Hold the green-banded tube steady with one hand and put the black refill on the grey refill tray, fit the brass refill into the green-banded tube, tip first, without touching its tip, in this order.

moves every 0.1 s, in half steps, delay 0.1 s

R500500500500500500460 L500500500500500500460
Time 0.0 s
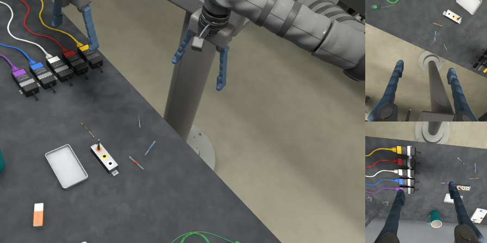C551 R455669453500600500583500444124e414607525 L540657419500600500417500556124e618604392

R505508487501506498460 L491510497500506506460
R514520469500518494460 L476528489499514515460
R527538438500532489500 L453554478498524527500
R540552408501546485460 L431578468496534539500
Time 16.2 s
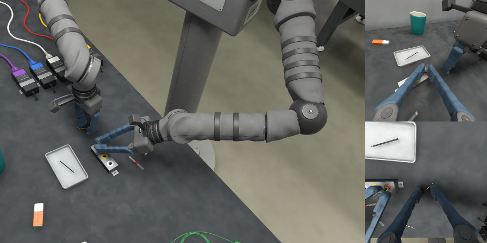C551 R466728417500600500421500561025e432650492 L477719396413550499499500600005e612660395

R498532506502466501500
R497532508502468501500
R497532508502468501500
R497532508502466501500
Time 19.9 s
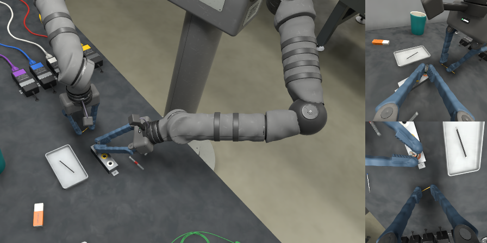C551 R465726414504600505420506441025e434640486 L477719395413550499499500600005e612659395

R493502489503452491500
R495502492503456492500
R497508497502470494500
R498514499
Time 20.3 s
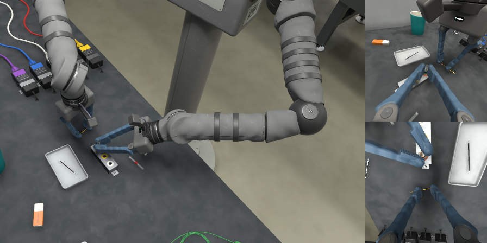C551 R463727413507599509438511422025e436639484 L477719395413550499499500600005e612660395

R499518502
R500518506
R504518512
R508518518
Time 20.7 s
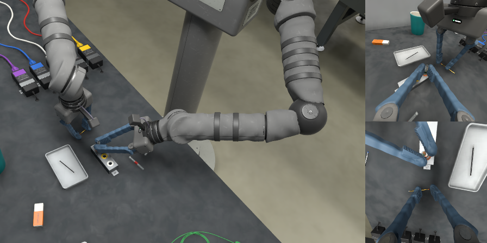C551 R463728413507599509441511420024e436639484 L477719396413550499499500600005e612659395

R516516527
R522516534
R527518542
R530518545
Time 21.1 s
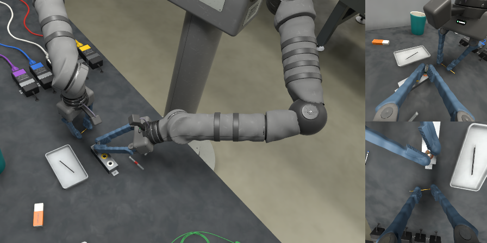C551 R465728415506600508442510419025e434639486 L477719396413550499499500600005e612659395

R530518545
R530518545
R527516542508500496500
R531516548
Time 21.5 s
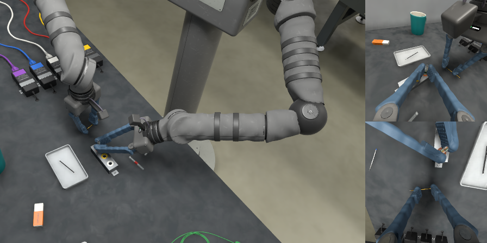C551 R468728419505600507442509419027e432639489 L477719395413550499499500600005e612659395

R530518545
R528516540
R525516537
R522518532
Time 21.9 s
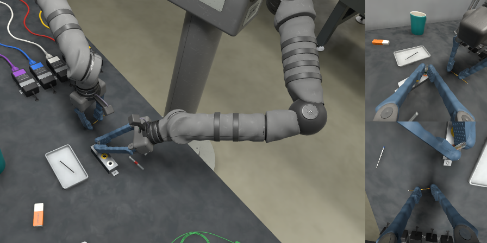C551 R471728425505600508442509419026e430639491 L477719395413550499499500600005e612659395

hold
hold
hold
hold
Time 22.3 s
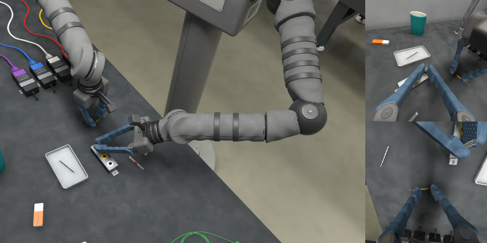C551 R472728426505600507442509419027e430639491 L477719395413550499499500600005e612659395

R515516523
R521516529
R525518535
R530518541
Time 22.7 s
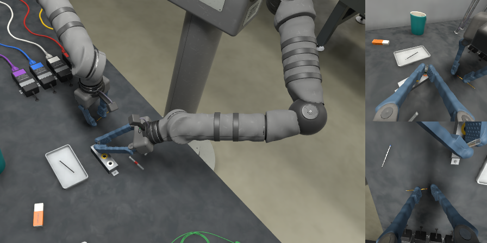C551 R474728428505600507441509419027e429639492 L477719396413550499499500600005e612659395

R530518541
R532516546
R532516546
R534516547
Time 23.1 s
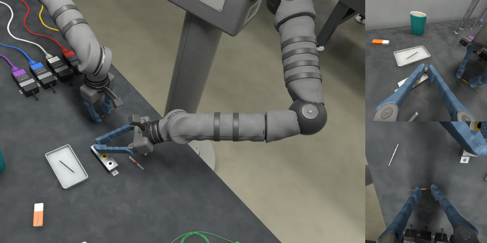C551 R476728431505600507441509420027e428639493 L477719396413550499499500600005e612659395

R534518547
R531518543
R529518543
R531518543
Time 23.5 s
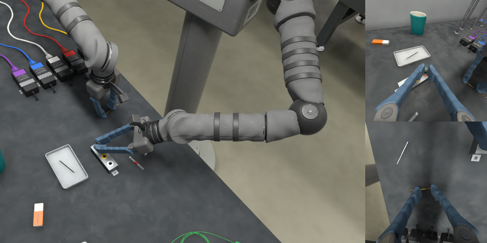C551 R481728437505600507441509420026e427640495 L477719395413550499499500600005e612659395

R525518535
R522518532
hold
hold
